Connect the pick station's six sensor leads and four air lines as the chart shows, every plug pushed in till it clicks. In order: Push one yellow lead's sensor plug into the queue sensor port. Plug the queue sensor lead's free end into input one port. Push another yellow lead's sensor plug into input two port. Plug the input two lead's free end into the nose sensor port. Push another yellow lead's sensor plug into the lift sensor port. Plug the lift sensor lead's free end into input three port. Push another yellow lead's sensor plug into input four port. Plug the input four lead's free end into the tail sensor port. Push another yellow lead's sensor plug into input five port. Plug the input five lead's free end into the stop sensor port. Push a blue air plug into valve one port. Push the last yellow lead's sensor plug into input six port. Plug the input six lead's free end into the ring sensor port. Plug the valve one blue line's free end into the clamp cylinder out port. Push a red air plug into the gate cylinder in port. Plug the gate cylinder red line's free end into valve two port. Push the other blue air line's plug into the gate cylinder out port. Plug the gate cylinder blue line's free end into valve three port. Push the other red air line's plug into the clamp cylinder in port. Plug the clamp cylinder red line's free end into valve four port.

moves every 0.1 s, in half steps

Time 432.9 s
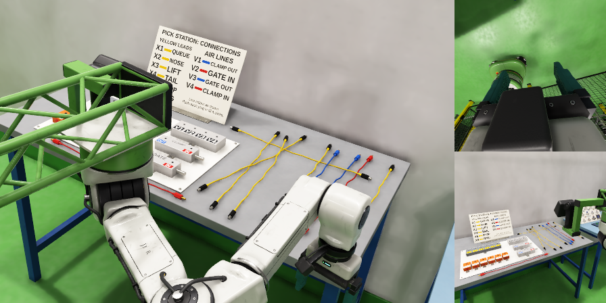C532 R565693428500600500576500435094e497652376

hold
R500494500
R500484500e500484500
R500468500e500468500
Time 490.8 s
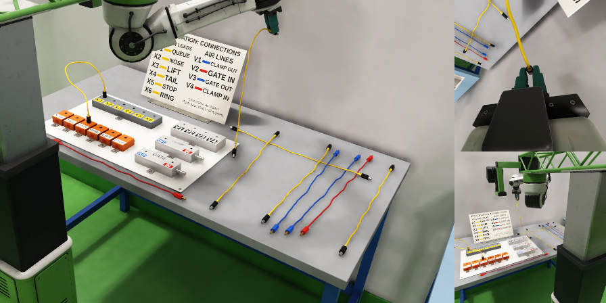C532 R553641696530594516455499589014e530585600

R423472522487512526500e479500556
R412504516486510531500e481506551
R401542509484508537500e490526546
R396566505484508540500e495542540
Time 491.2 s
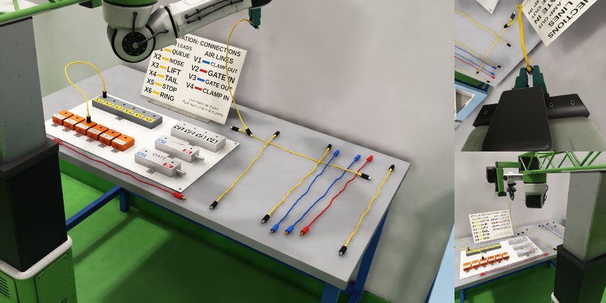C532 R535641700509599505462499593014e527587611

R393578503485508541500e500554535
R393578503486508543500e499558531
R390578502486506543500e498564532
R390580502486508543500e497572530
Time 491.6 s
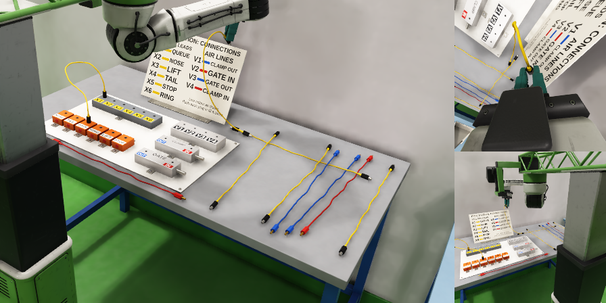C532 R512658700479598494467499595014e527599618

R390578502488508542500e496578525
R392574501489510541500e496576521
R388568503491512536500e493568516
R384562503492514530500e493564509
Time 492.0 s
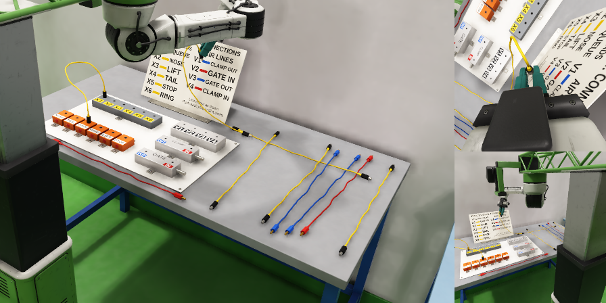C532 R491673701454588488474499596014e525615622

R378550502495518524500e494554506
R374542502498522520500e495546503
R372536503499524514500e492536507
R372536503500524512500e491534508
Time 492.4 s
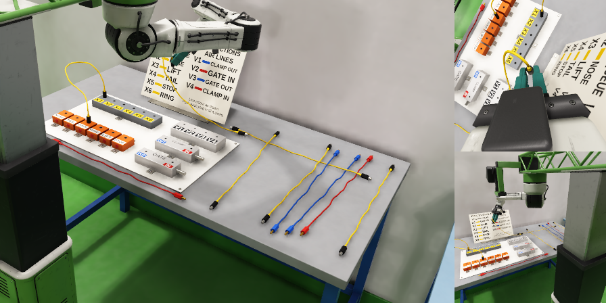C532 R465683701438579493487499599014e524625624

R372534503500524512500e486530513
R373536505502524511500e482528517
R381542507502522511500e478528522
R390548506502518508500
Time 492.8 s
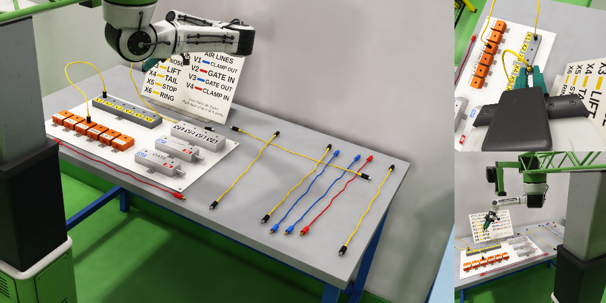C532 R435693702431573505506500600014e520631628

R402556506503512505500
R413562509502506503500e457536537
R424570509e452536537
R436572510502502499500
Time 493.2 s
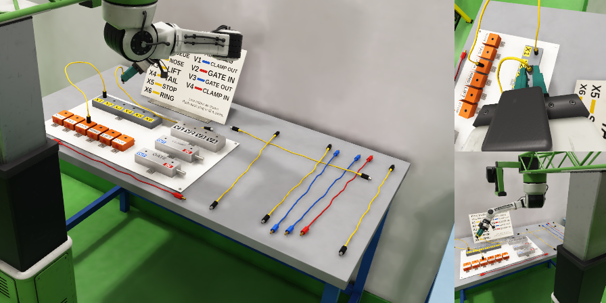C532 R416706704429570508511500599014e510639636

R451568508
R465560507
R479548503
R489532502e485514506
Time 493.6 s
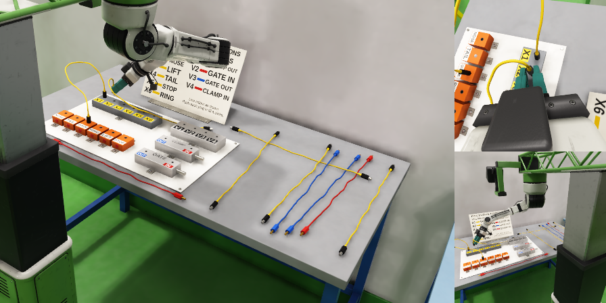C532 R407719705430571509512499599014e503647640

R498518501
R500508500
hold
hold
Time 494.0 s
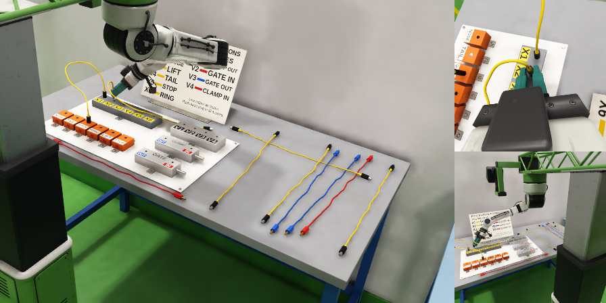C532 R407722705430571509512499599014e502648640

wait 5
R502500499
R504502500498500501500
R506504499498500504500
hold
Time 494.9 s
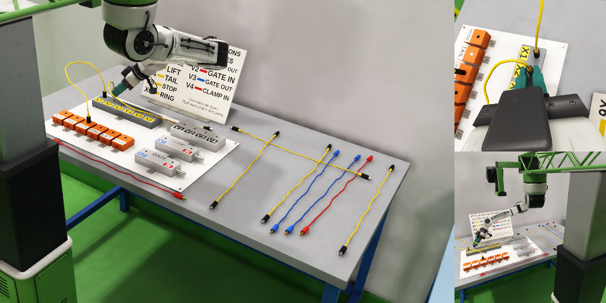C532 R408722705429570509512500599014e502649639

R503504498
R502506499
R502508499
R500506500
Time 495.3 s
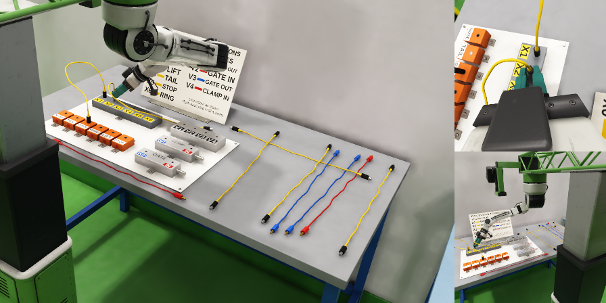C532 R408723705429570509512500599014e502650639

R500506500
R500506500
R500508500
R499508498
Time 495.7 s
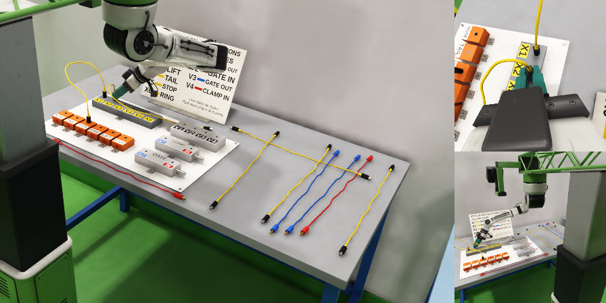C532 R408725705429570509512500599014e501651639

hold
hold
hold
R499510498
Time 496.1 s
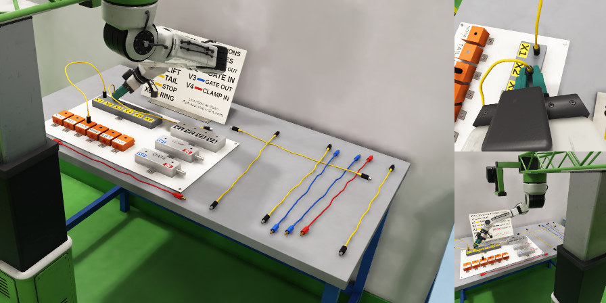C532 R408725705429569509512500599014e501652638

R499516498
R499522498
R499526498
R500524500
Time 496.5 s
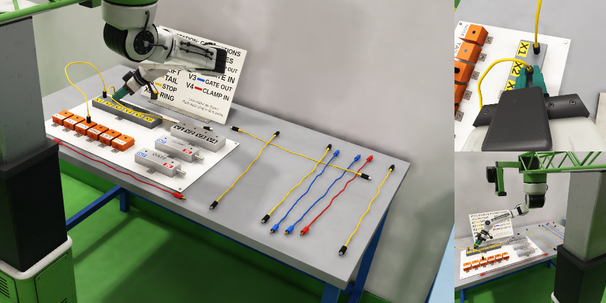C532 R408727705428569509512500599015e500654638

hold
R502510499
R502502499
R502498499e501486509
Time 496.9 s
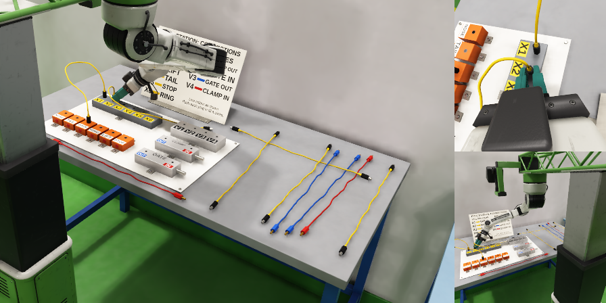C532 R408727705428569509512500599014e500654638

R502496499
hold
hold
R502504499
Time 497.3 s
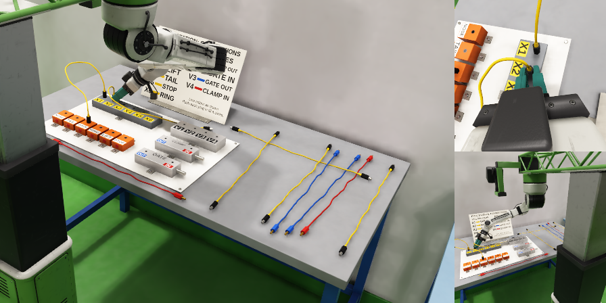C532 R408727705429570509512500599014e501652639

R502510499
R502512499
R502510499
R502506499
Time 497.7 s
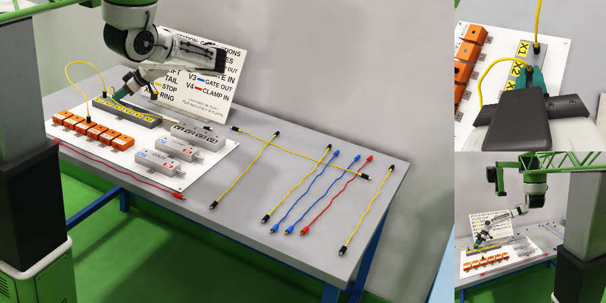C532 R408727705428569509512500599014e500653638

R502502499
hold
hold
R502502499499500498511
hold
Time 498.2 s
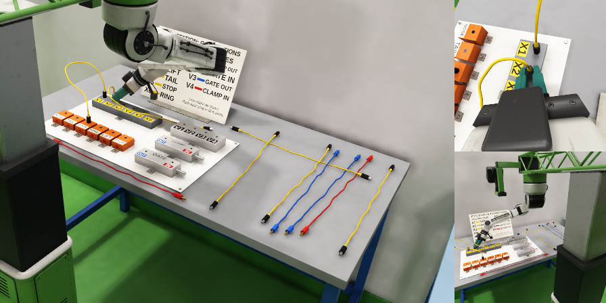C532 R408727705428569509512500599014e500653638

hold
hold
hold
hold
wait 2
